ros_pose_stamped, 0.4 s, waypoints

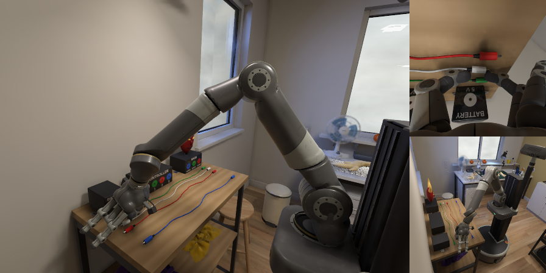R 654 235 860, 38 6 -92, 5 99 9, 26, tips 0 -26 158, 30 122 159, 0 23 160, -30 122 159. Base. Camera 128 614 1342, 47 -85 -25, -87 -50 5
pose: {position: {x: 0.6535, y: 0.2345, z: 0.8596}, orientation: {x: 0.034, y: 0.980, z: 0.038, w: 0.192}}
gripper: {position: 0.0261}
thumb: {thumb_x: 0.0000, thumb_y: -0.0259, thumb_z: 0.1582}
index: {index_x: 0.0303, index_y: 0.1220, index_z: 0.1594}
middle: {middle_x: 0.0000, middle_y: 0.0235, middle_z: 0.1603}
ring: {ring_x: -0.0303, ring_y: 0.1220, ring_z: 0.1594}
base: {forward: 0.0000, left: 0.0000, turn_left: 0.000}

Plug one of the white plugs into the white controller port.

pose: {position: {x: 0.6456, y: 0.2281, z: 0.8595}, orientation: {x: 0.034, y: 0.980, z: 0.038, w: 0.191}}
gripper: {position: 0.0259}
thumb: {thumb_x: 0.0000, thumb_y: -0.0262, thumb_z: 0.1582}
index: {index_x: 0.0303, index_y: 0.1262, index_z: 0.1552}
middle: {middle_x: 0.0000, middle_y: 0.0232, middle_z: 0.1602}
ring: {ring_x: -0.0303, ring_y: 0.1262, ring_z: 0.1552}
base: {forward: 0.0001, left: 0.0000, turn_left: 0.000}
